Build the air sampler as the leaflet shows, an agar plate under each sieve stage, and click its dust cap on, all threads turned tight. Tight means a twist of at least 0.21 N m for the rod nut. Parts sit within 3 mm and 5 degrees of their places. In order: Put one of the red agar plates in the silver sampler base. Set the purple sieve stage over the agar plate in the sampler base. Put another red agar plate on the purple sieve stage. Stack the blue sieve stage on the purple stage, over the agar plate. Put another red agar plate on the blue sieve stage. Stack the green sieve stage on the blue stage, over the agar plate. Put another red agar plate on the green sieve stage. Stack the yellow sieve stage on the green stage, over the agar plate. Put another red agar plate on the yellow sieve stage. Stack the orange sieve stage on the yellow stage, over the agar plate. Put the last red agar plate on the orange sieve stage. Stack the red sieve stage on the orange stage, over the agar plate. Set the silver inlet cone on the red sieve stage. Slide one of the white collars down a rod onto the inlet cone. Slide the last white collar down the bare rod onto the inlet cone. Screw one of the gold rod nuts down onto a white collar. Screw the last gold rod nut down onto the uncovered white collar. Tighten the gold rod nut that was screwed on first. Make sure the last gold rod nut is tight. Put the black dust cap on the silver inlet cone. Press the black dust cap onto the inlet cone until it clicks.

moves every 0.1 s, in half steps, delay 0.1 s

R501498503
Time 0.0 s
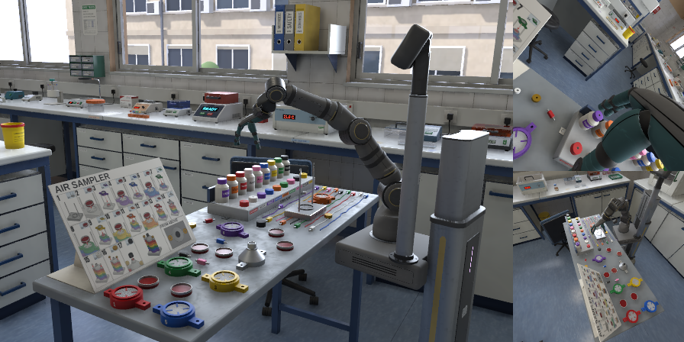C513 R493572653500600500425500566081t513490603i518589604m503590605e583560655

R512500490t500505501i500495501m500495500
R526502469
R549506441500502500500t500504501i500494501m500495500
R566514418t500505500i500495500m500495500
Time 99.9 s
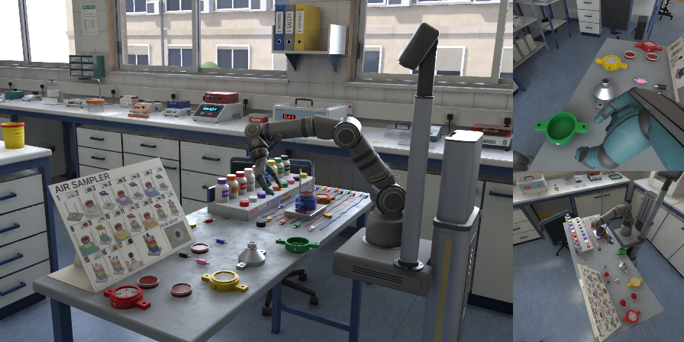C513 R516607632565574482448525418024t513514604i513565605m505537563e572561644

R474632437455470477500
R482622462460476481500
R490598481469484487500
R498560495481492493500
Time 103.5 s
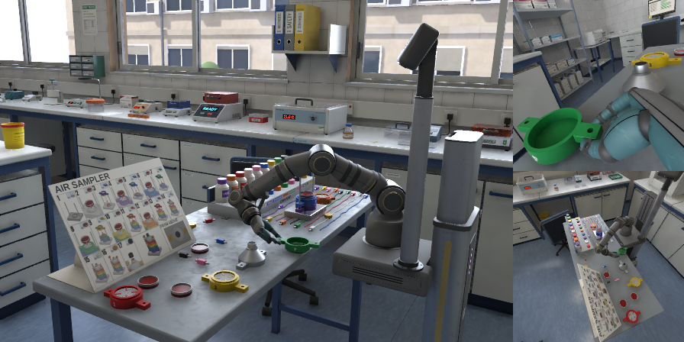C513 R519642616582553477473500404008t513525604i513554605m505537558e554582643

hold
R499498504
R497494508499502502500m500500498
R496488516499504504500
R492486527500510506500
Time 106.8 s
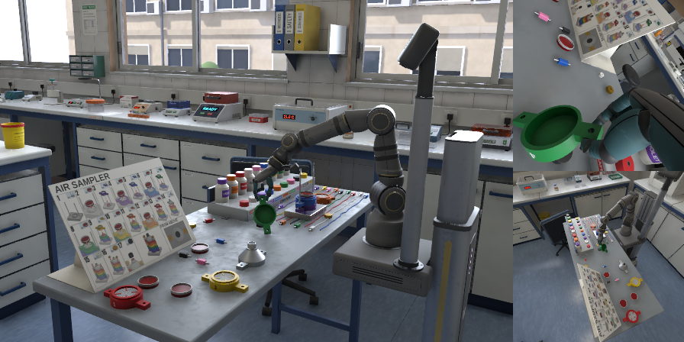C513 R506620660499600507402501481009t513525604i513554605m505538553e603548646

R499488480528504506500
R500490483522504504500
R501492485518502502500
R502494488516502504500
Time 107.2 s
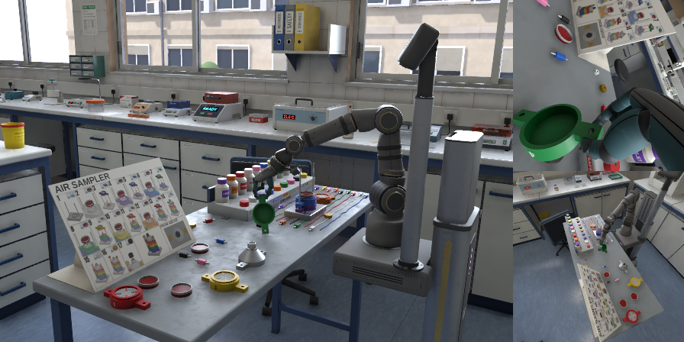C513 R506618657497597522401500484009t513525604i513554605m505538553e607548646

R502496490512500502500
R502496494508500501500
hold
hold
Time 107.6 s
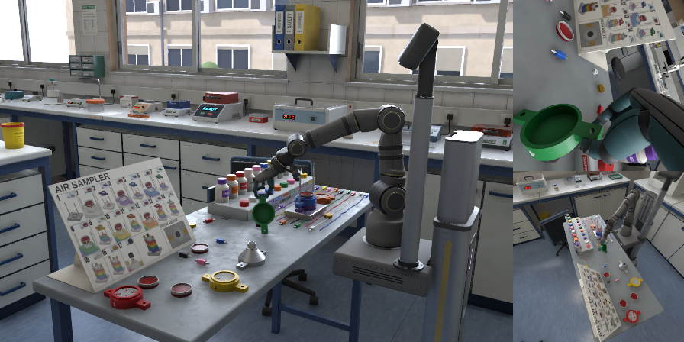C513 R506617656496596528401500484009t513525604i513554605m505538553e608548645

R499500502
hold
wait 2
R501500498504500501500
R501498492508500501500
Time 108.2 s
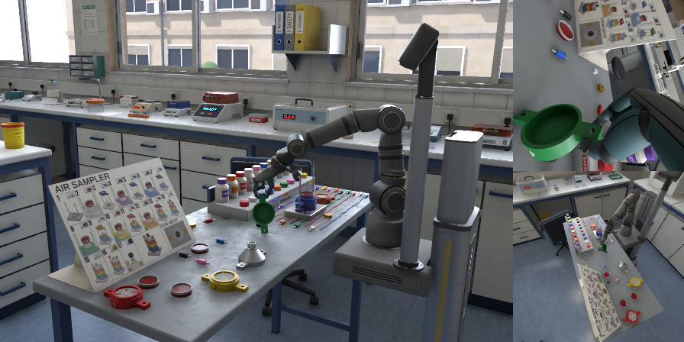C513 R506617656496596528401500484009t513525604i513554605m505538553e608548645

R503496486512500502500
R504496482516500502500
R504496476522500504500
R504496472528500504500
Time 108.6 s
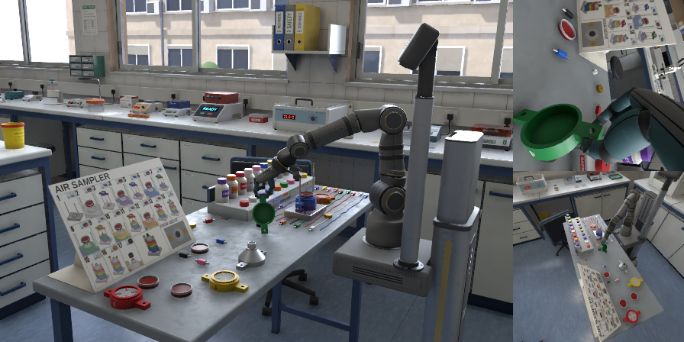C513 R507617653495593536401501484009t513525604i513554605m505538553e609548645

R506496466532500505500
R505496462536500507500
R506498460538500507500
R507500458540500508500
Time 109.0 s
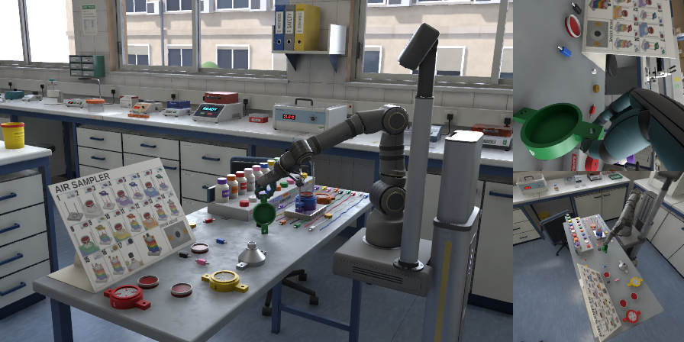C513 R508616647492583555401501484009t513525604i513554605m505538553e609548643

R506502460540500508500
R506504460540500506500
R506506460537500505500
R505506457530500505500
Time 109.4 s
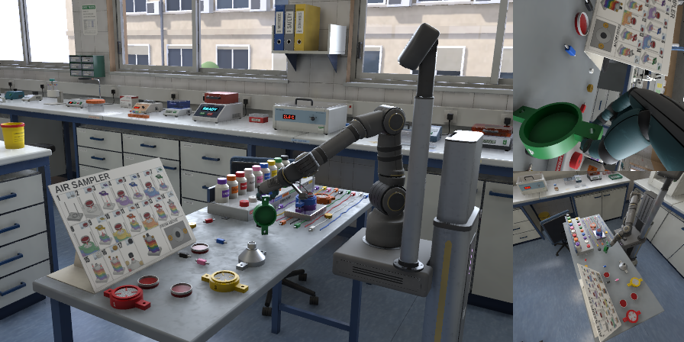C513 R509616640489567574401501484009t513525604i513554605m505538553e603548640

R506508455519500505500
R508510454
R509514452498500499500
R508516454492500497500
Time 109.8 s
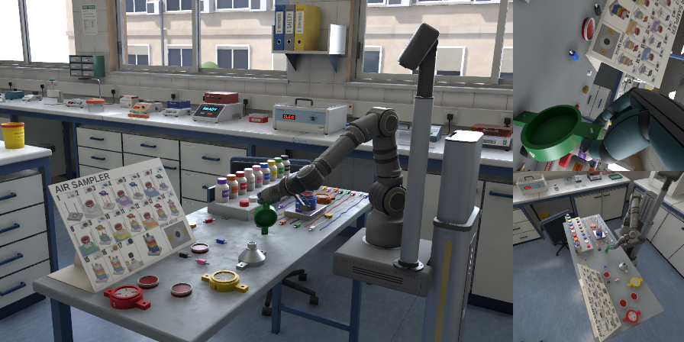C513 R510617633487558581401500484009t513525604i513554605m505538553e599549637

R507520456484500496500
R508522460480500497500
R507526462476500496500
R507528464476500496500
